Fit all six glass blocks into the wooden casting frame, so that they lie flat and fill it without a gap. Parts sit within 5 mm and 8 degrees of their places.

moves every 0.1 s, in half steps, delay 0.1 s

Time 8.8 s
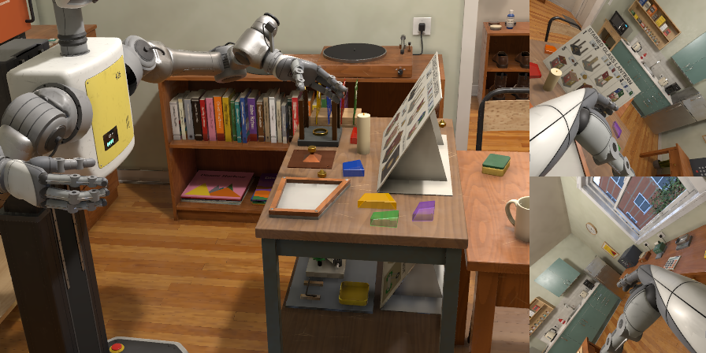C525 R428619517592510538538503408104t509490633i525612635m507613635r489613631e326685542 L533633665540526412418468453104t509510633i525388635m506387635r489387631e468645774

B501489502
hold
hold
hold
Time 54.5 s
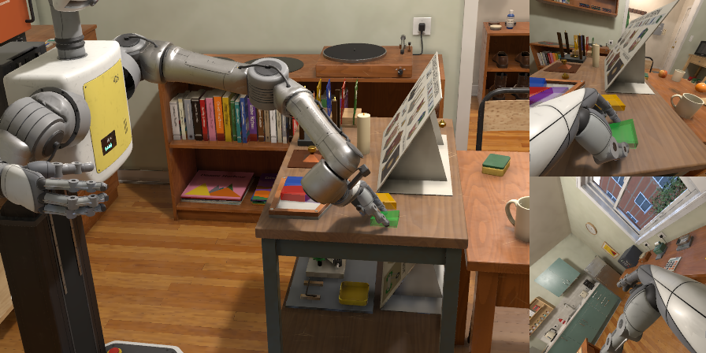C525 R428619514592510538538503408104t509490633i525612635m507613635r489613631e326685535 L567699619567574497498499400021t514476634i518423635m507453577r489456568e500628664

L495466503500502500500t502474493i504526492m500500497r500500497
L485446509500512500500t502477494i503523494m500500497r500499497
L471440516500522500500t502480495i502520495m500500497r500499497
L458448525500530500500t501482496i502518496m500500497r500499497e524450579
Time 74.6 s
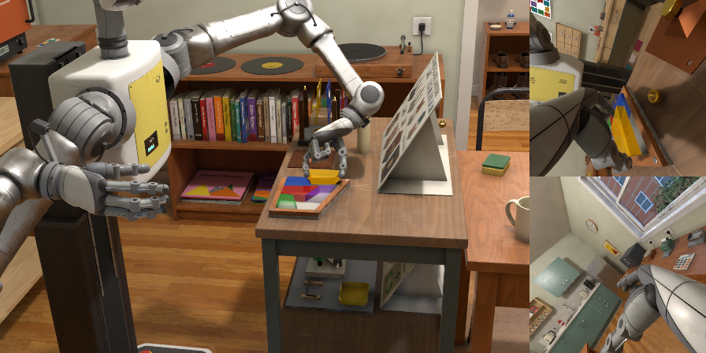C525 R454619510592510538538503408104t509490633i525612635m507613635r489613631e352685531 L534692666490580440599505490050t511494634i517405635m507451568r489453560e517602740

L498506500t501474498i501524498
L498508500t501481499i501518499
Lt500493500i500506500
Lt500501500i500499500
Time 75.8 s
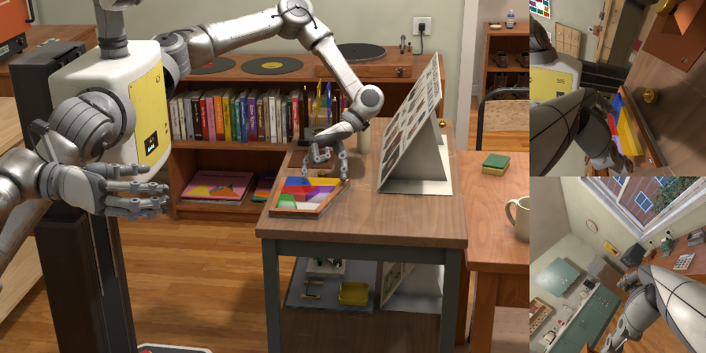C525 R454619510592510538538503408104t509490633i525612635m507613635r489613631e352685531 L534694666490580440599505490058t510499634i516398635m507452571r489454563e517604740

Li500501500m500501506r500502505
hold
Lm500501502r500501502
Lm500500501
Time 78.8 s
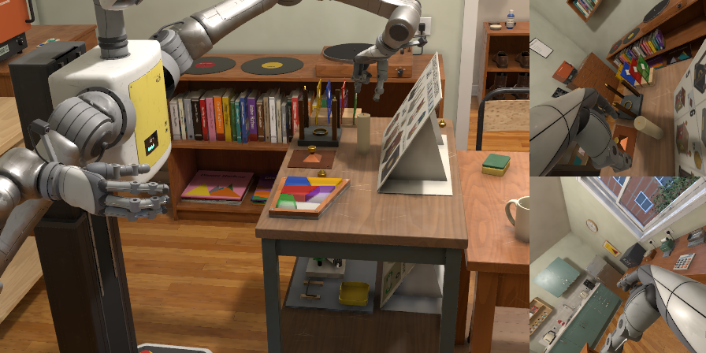C525 R454619510592510538538503408104t509490633i525612635m507613635r489613631e352685531 L570654719486599493551501414047t512492634i516406635m507453580r489457571e515578730

L542500569508536480500
L542500569506536480500
L542500569506536480500e477502539
L542502569506536480500e475512548
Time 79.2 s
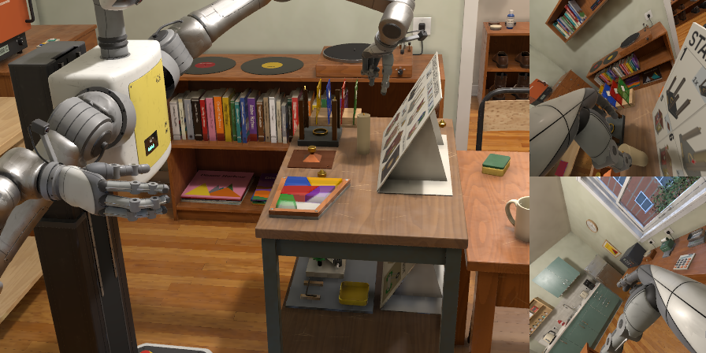C525 R454619510592510538538503408104t509490633i525612635m507613635r489613631e352685531 L578654731496600499532501405047t512492634i516406635m507453580r489457571e511576735

L541502571504536479500e472516555
L541500571502536479500e468512553
L541500571500536480500
L540502569500536480500
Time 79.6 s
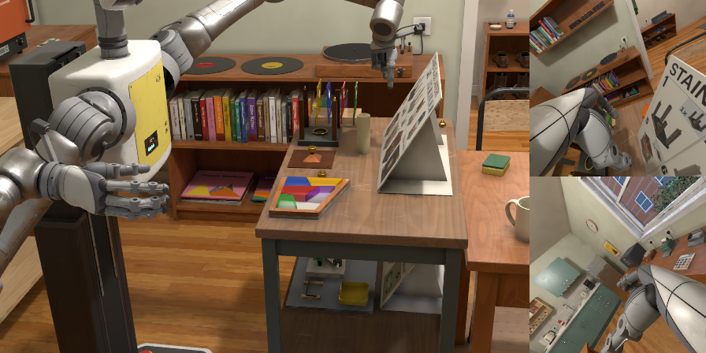C525 R454618510592510538538503408104t509490633i525612635m507613635r489613631e352685531 L588654747511599501504500400047t512492634i516406635m507453580r489457571e506578745

L542502569500536478500
L543502571498536478500
L541506573496536480500
L541512573494536481500
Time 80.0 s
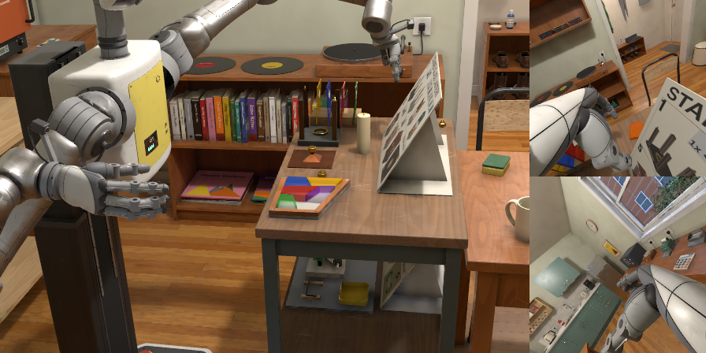C525 R454618510592510538538503408104t509490633i525612635m507613635r489613631e352685531 L598655761524597495479500402047t512492634i516406635m507453580r489457571e499581754

L541524571492534481500
L538540568492532481500
L529566553495526485500
L520588537498518488500
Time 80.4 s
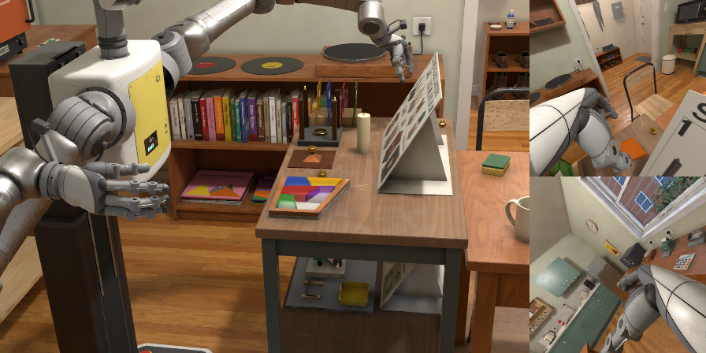C525 R454618510592510538538503408104t509490633i525612635m507613635r489613631e352685531 L605659773531594485459499409047t512492634i516406635m507453580r489457571e495589761

L509602516498508492500
L501602506e523546491
L496588501e524536487
L496572499
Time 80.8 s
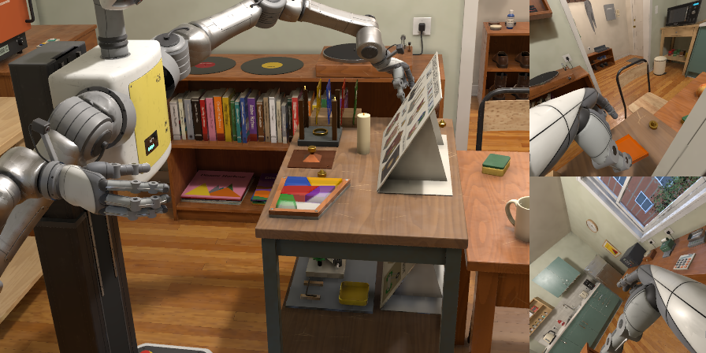C525 R454618510592510538538503408104t509490633i525612635m507613635r489613631e352685531 L609679778534592481452499412047t512492634i516406635m507453580r489457571e498600762

L496554499
L498538498
L498518500
hold
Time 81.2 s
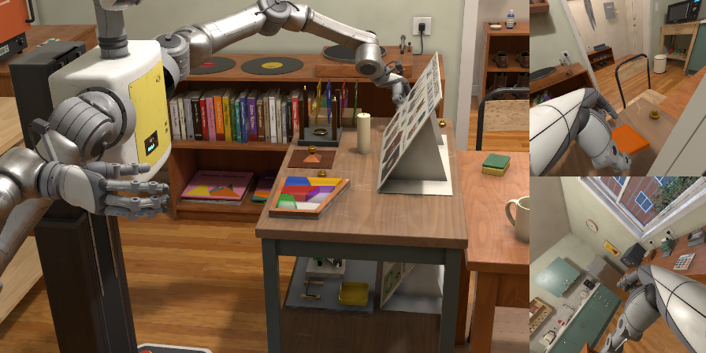C525 R454618510592510538538503408104t509490633i525612635m507613635r489613631e352685531 L608692778534592481452499412047t512492634i516406635m507453580r489457571e502605760

hold
L498498498
hold
L498498498
L497498496
hold
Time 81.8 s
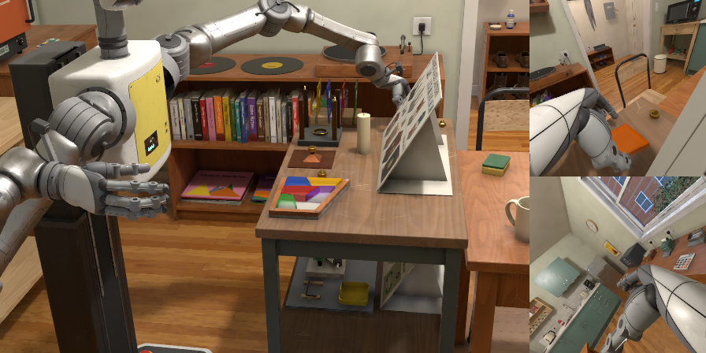C525 R454618510592510538538503408104t509490633i525612635m507613635r489613631e352685531 L608692778534592481452500412047t512492634i516406635m507453580r489457571e502606760

hold
hold
L501508496
L505520495i500502500
L505528495t501497500i500504500
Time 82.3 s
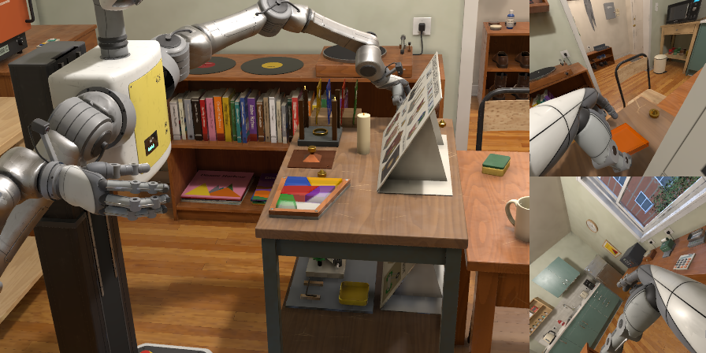C525 R454618510592510538538503408104t509490633i525612635m507613635r489613631e352685531 L609692777534592481452500412047t512492634i516406635m507453580r489457571e502606759

L504524497t501495500i500506500
L502518498t501492500i500505500
L500510498t501491500i500505500
Lt500497500i500505500
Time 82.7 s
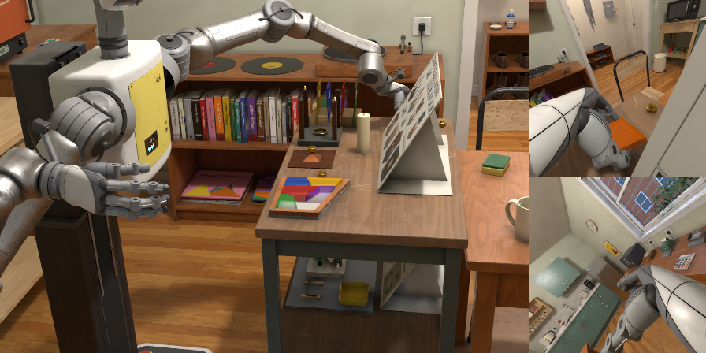C525 R454618510592510538538503408104t509490633i525612635m507613635r489613631e352685531 L610698776534592481452499412039t512487634i516412635m507453580r489457571e504610758

Lt500499500i500500501
Lt500496500i501508500
Lt501479496i502524495m500500497r500500498
Lt503463490i504539488r500500497
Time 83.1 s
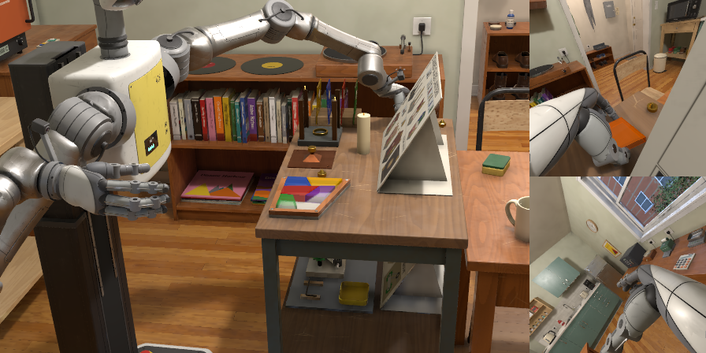C525 R454618510592510538538503408104t509490633i525612635m507613635r489613631e352685531 L610699776534592481452500412035t513484634i516413636m507453580r489457571e505610758

Lt504461488i505539487m500500496r500500497
Lt503463490i505536489m500500497r500500497
Lt502468492i504532492m500500497r500500497
L496496501t502474494i501527494m500500497r500500497
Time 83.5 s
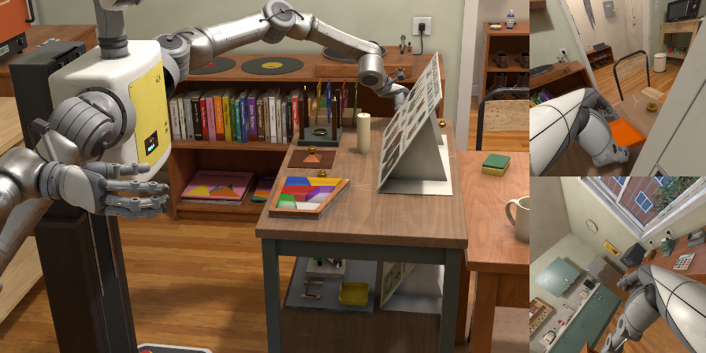C525 R454618510592510538538503408104t509490633i525612635m507613635r489613631e352685531 L610699776534592481452500412032t513482634i517416635m507453575r489457567e505610758

L496496501t501480496i502521496m500500497r500500497
Lt501485498i502516498m500500497r500499497
Lt500489499i501512499m500500497r500499497
Lt500491499i500509499m500500497
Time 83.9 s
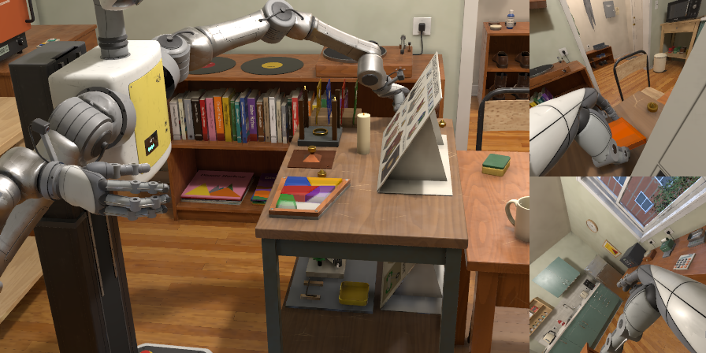C525 R454618510592510538538503408104t509490633i525612635m507613635r489613631e352685531 L610699777534592481452500412033t513483634i517416635m507453571r489456563e505610758

Lt500491499m500499497r500499498
L498486500t501482497i501518497m500499499r499498499
L498468500t502471493i503529493
L498442498t503465491i504534491
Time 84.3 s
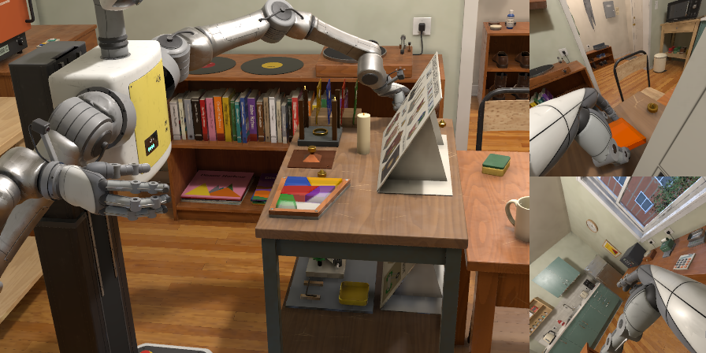C525 R454618510592510538538503408104t509490633i525612635m507613635r489613631e352685531 L610698777534592481452500412033t513483634i516416635m507452568r489454561e504610758

L497418496t503465491
L497400496t503467492m500500499
L496388499t502469493i505531492
L496382501t502472493i505529493r500500499
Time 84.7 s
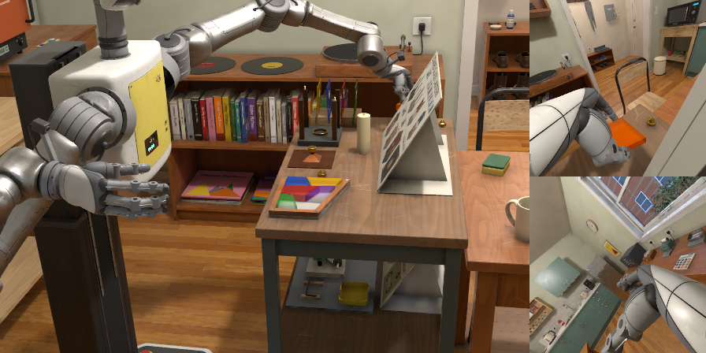C525 R454618510592510538538503408104t509490633i525612635m507613635r489613631e352685531 L610684777535592481452500412032t513482634i515416635m507452568r489454561e501602760

L498380498t502474494i504526494e479452506
L499378496t501476495i502524495e482454502
L497378496t501477496e484458501
L489390486500494500500t501477496e485458499
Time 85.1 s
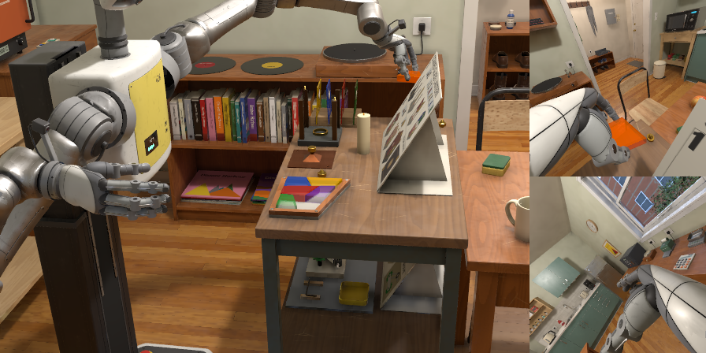C525 R454618510592510538538503408104t509490633i525612635m507613635r489613631e352685531 L610660777535592481453500412033t513483634i517416636m507452568r489454560e495592762

L477410468500480500500t501477495i502524495e486452493
L467438449500470500500t501476495i502523495e493452485
L464462442500464500500t501475495i502524495
L461484438500460502500t502473494i503526494
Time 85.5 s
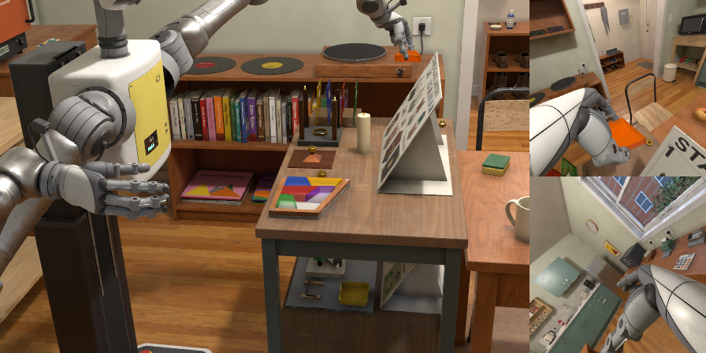C525 R454618510592510538538503408104t509490633i525612635m507613635r489613631e352685531 L605641770537592486466500406033t513483634i516416635m507452568r489454560e492582761

L461496436500458502500t502472494i503527494
L461504438500460502500t502472494
L459508439500460502500t502472494
L459512439500460502500t502473494
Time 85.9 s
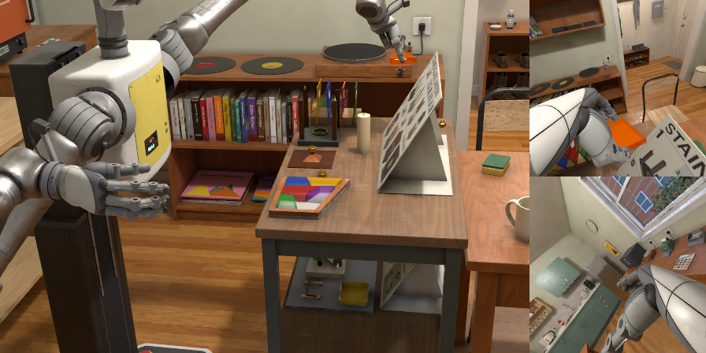C525 R454618510592510538538503408104t509490633i525612635m507613635r489613631e352685531 L599640760540592496491500400033t513483634i516416635m507452568r489454560e494577757

L461512436500458502500t502473494
L461512436500458502500t502473494
L461512436500460502500t502473494
L461512436500460502500t501473494
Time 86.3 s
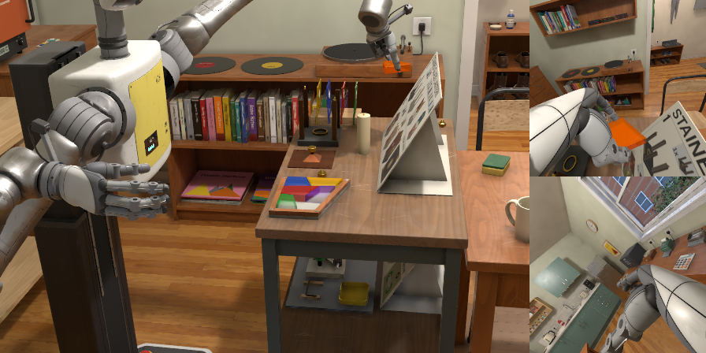C525 R454618510592510538538503408104t509490633i525612635m507613635r489613631e352685531 L590643746539592509523500403033t513483634i516416635m507452568r489454560e499574750

L461512438498460502500t501474494i503526494e539496449
L461512438498460502500t501474494
L461512438500460502500t501474494
L462512440500458502500t502473494
